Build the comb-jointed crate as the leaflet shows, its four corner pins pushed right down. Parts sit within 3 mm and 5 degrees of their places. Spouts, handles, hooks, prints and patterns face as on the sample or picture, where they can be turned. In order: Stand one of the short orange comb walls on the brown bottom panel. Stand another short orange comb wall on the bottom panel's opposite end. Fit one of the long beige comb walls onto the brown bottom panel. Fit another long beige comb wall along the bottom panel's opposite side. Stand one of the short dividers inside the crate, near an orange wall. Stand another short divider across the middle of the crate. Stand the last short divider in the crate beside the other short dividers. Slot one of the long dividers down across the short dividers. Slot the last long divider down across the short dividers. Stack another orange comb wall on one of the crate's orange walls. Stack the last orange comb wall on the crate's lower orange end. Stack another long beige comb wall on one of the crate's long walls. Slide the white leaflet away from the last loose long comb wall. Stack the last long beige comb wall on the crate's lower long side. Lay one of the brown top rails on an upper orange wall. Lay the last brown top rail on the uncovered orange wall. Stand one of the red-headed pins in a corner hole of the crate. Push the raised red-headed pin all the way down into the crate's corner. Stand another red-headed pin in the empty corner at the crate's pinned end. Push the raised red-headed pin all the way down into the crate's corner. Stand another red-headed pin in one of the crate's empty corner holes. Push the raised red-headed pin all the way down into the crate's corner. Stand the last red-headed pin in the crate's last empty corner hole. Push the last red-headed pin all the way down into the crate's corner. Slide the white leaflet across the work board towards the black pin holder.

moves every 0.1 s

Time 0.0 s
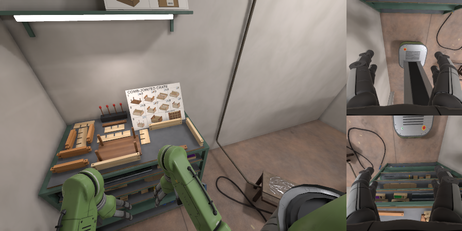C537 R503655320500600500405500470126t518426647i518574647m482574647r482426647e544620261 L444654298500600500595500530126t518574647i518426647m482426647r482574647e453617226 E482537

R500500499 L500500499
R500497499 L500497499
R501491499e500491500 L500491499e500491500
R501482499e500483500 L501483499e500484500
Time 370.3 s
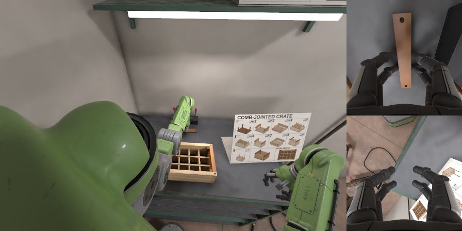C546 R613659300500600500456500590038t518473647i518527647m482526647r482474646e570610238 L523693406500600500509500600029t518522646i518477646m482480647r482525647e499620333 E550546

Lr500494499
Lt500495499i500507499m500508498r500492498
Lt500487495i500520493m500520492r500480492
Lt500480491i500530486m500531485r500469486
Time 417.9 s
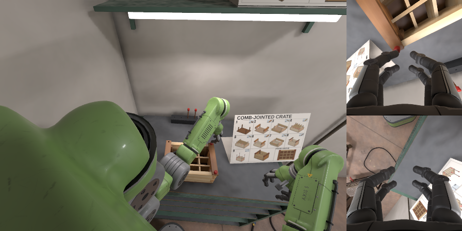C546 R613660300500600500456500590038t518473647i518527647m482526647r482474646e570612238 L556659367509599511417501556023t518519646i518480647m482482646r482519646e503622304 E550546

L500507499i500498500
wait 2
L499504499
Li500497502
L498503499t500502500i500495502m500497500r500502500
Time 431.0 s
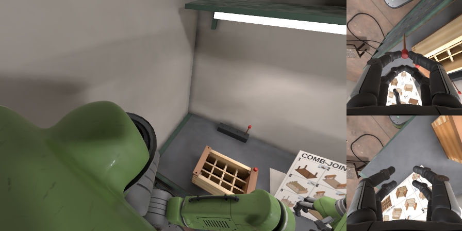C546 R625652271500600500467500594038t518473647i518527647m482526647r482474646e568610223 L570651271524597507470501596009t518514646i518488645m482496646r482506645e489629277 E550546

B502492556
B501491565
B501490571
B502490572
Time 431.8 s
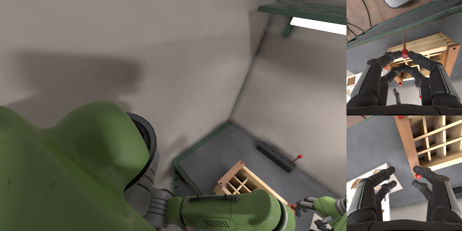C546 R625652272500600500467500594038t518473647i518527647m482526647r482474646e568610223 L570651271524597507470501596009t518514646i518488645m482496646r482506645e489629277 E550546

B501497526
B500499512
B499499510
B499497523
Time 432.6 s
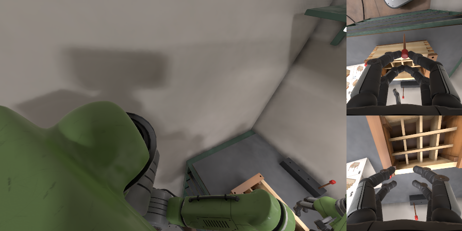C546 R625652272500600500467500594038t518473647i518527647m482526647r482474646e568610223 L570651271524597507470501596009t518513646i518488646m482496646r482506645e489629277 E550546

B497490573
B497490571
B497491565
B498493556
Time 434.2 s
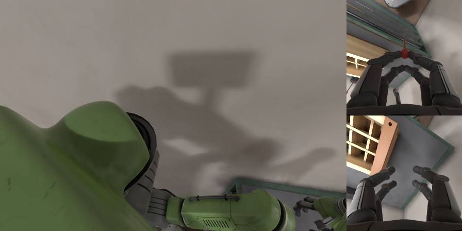C546 R625652271500600500467500594038t518473647i518527647m482526647r482474646e569610223 L570651271524597507470501596009t518513646i518488646m482496646r482506645e489629277 E550546

B495495557
B496496546
B497497531
B498498515
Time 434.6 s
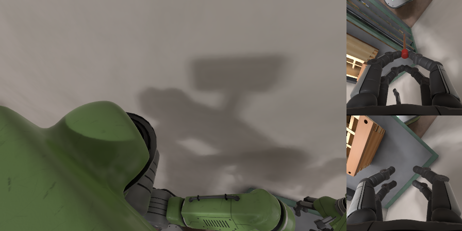C546 R625652272500600500467500594038t518473647i518527647m482526647r482474646e568610223 L570651271524597507470501596009t518513646i518488646m482496646r482506645e489629277 E550546

hold
hold
hold
hold
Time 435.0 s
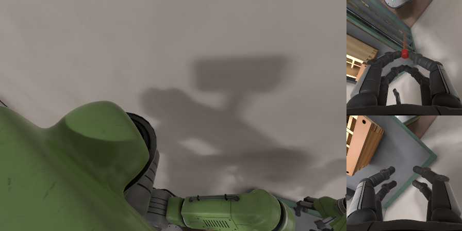C546 R625652272500600500467500594038t518473647i518527647m482526647r482474646e568610223 L570651271524597507470501596009t518513646i518488646m482496646r482506645e489629277 E550546

hold
hold
E491501
E472501
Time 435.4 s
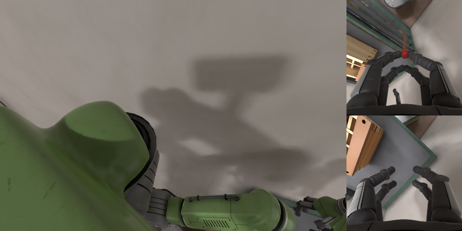C546 R624652272500600500467500594038t518473647i518527647m482526647r482474646e568610224 L570651272524597507470501595009t518513646i518488646m482496646r482506645e488629277 E549546

E446502
E417503
E390503
Lm500524485 E365504
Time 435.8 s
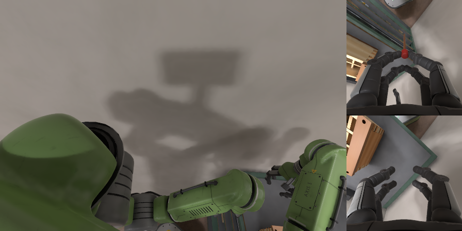C546 R608651306500600500441500580038t518473647i518527647m482526647r482474646e568610243 L556651290521597514443501582009t518513646i518488646m482496646r482506645e476629271 E532546

Lm500523485r500478486 E346505
Lr500478487 E333505
Lr500479487 E327506
Lm500522486 E326505
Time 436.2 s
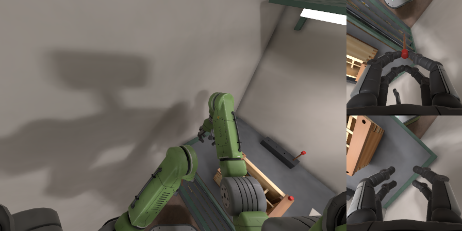C547 R538651355500600500403500525038t518473647i518527647m482526647r482474646e547609282 L508651310508597524404501529009t518513646i518488646m482496645r482506645e458628245 E493547

Lm500521486r500480487 E332505
Lm500520486 E344505
Lr500481487 E363505
Lm500519487r500482488 E386504
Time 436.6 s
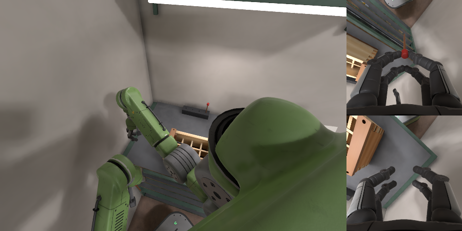C549 R453651350500600500409500458038t518473647i518527647m482526647r482474646e507609299 L458650296491597524408501462009t518513646i518488646m482496644r482506644e461628214 E454549

Lm500518488 E414503
Lr500483489 E444502
Lm500517489r500484490
Lm500516489
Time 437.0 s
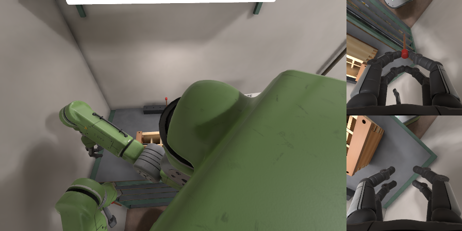C549 R422651331500600500425500434038t518473647i518527647m482526647r482474646e488609297 L442650281485597520423501437009t518513646i518488646m482497643r482507643e468628203 E437549

Lr500484490
hold
Lr500485491
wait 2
R504499502 Lm500517490r500483491
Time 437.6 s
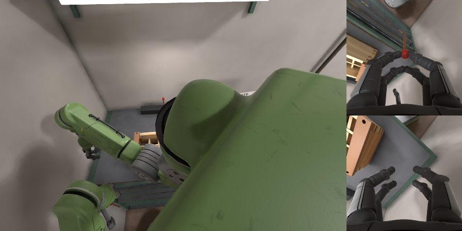C549 R419650329500600500427500432038t518473647i518527647m482526647r482474646e486609297 L441650279484597520424501435009t518513646i518488646m482497642r482507642e469628202 E436549

R508499507500501500500 Lm500518490r500482491
R515499516500503500500 L502498502500499500500m500519490r500481491
R522500525500505500500 L503495507500497500500m500520490r500480491
R530500533500507500500 L505491516500494500500m500521490r500479491
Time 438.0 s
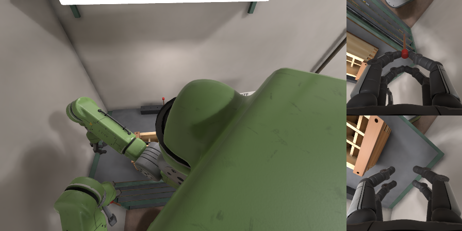C549 R426651338500600500423500436038t518473647i518527647m482526647r482474646e489609298 L442649281484597519426501432009t518513646i518488646m482496643r482507643e468627204 E436549

R535499539500507500500 L506486526500491500500
R538499540500507500500 L509482534500488500500m500522488r500478489
R540500540501508500500 L510478541500485501500m500523488r500478489
R542500538501508499500 L510476544500484501500
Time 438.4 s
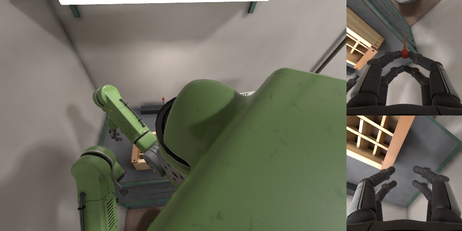C549 R442651354499600500416499445038t518473647i518527647m482526647r482474646e495609302 L445641297480597515441500420009t518513646i518488646m482497645r482507644e467621219 E436549

R543499536501508499500 L510475545500484500500r500477488
R544499533500508499500 L511476544500484500500
R546499531500508499500 L511476544500484500500m500524486
R548499529501508499500 L510479541501485500500
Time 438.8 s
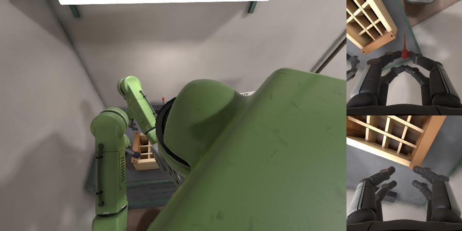C549 R459651367500600499411499454038t518473647i518527647m482526647r482474646e500609305 L449633313477597509459498409009t518513646i518488646m482497645r482507645e468608240 E436549

R549499526501508500500 L508483536501487500500
R550499523501508500500 L506492526501490500500
R551499521500508499500 L504499516501494500500
R552499519500508499500 L502503507501497500500
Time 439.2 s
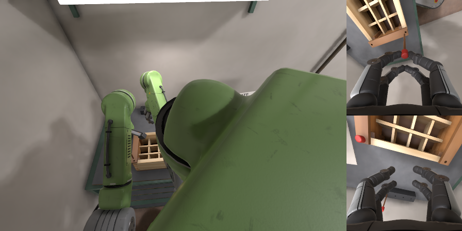C549 R483651379499600499406499466038t518473647i518527647m482526647r482474646e505608307 L451629326476597505474498404009t518513646i518488646m482497645r482507645e468601252 E436549

R552498518501508499500
R549499515501507499500e512504511
R545499513500507499500 L500500498501500500500
R535499510500505499500
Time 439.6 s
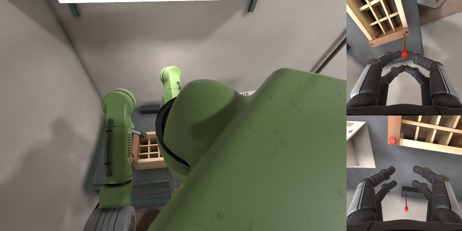C549 R503650386500600499403499476038t518473647i518527647m482526647r482474646e510608312 L451629326476597506474499403009t518513646i518488646m482497645r482507645e468601253 E436549

R524498507501503499500
R513499503501502500500
hold
R501499498
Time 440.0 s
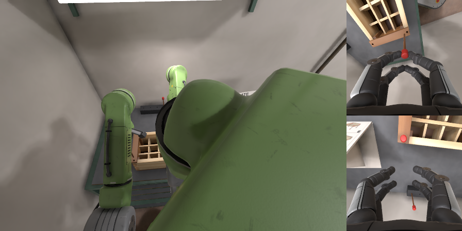C549 R507650387499600500402499478038t518473647i518527647m482526647r482474646e512608313 L451629326476597506474499403009t518513646i518488646m482497645r482507645e468602253 E436549

hold
L501499498
hold
hold
L501499498
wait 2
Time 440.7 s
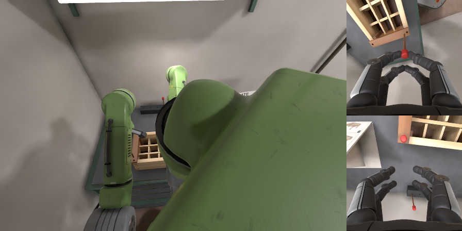C549 R507650387500600500402500478038t518473647i518527647m482526647r482474646e512608313 L451629326476597506474499403009t518513646i518488646m482497645r482507645e468602253 E436549

hold
hold
L501499498
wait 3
L500501494
L500503491
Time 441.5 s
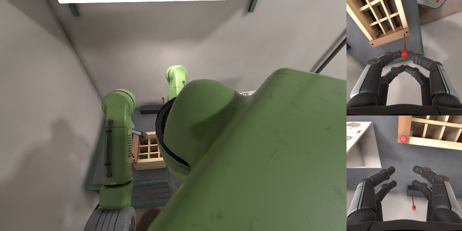C549 R507650387500600500402500478038t518473647i518527647m482526647r482474646e512608313 L451629326476597506474499403009t518513646i518488646m482497645r482507645e468602252 E436549

L500503491
Re500501501 L500502494e500498496
L501503497e500497499
Re500501502 L501504499e500498500
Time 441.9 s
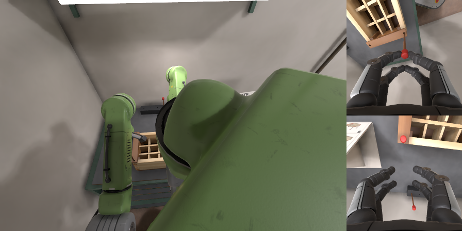C549 R507650387500600500402500478038t518473647i518527647m482526647r482474646e512609313 L451631324476597506474499403009t518513646i518488646m482497645r482507645e469603250 E436549

L501505499
L501504498
L500505498
L500506498
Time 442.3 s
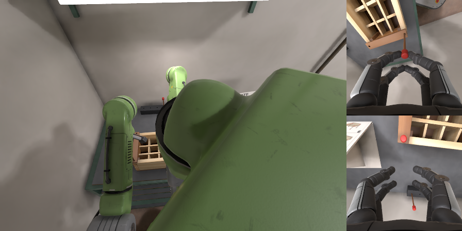C549 R507651387500600500402500478038t518473647i518527647m482526647r482474646e512609313 L451633324476597506474499403009t518513646i518488646m482497645r482507645e468604250 E436549

L501507498
L501509498
L500511498
L500511498
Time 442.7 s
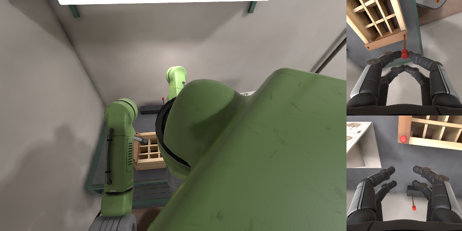C549 R507651388500600500402500478038t518473647i518527647m482526647r482474646e512609313 L451636324476597506474499403009t518513646i518488646m482497645r482507645e468607250 E436549

L500509498
L501506498
L500503498
L500502498
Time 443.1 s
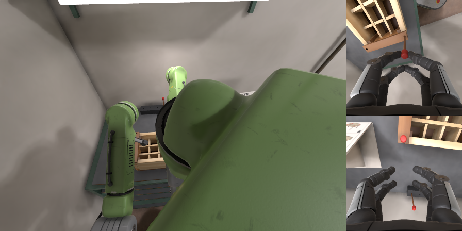C549 R507651387500600500402500478038t518473647i518527647m482526647r482474646e512609313 L451639324476597506474499403009t518513646i518488646m482497645r482507645e468608249 E436549

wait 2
Lt500488494i500518492m500519490r500482491
Lt500496499i500506498m500507498r500493498
Lt500501500i500499500m500499500r500501500
Lt500501500i500499500
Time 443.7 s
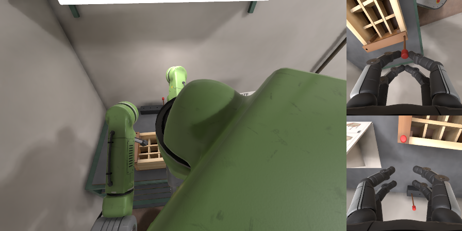C549 R507651387500600500402500478038t518473647i518527647m482526647r482474646e512609313 L451639324476597506474499403012t518515646i518487646m482495646r482508646e468609249 E436549

Lt500501500i500499500m500499499r500501499
Lt500502500i500498500m500498500r500502500
Lt500505500i500496500m500494500r500506500
Lt500505500i500495500m500488501r500508501
Lt500502500i500497500r500507501
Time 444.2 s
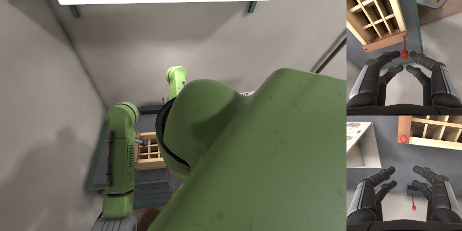C549 R507651387500600500402500478038t518473647i518527647m482526647r482474646e512609313 L451639324476597506474499403021t518520646i518483646m482489646r482514645e468609249 E436549

Lt500499501r500505501
Lm500496500
L501498498t500499500
L501495498
